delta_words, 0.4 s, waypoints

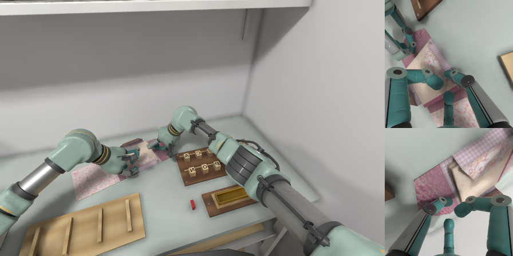R -149 553 566, -53 82 21, -77 -57 29, 10, tips 0 1 146, 17 10 109, -16 10 109. L -215 537 437, 38 85 37, 40 21 -89, 11, tips 0 -2 145, 16 -10 108, -16 -10 108. Base. Camera 566, 0 62 79, 100 0 0

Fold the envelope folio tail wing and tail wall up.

R right 4 down 15 near 1 tipnear 1 tipright 1 open 18t500472510i500500500m500500501 L down 1 away 1 tipaway 0 close 1t500502502i500500500m500500500 B500500500
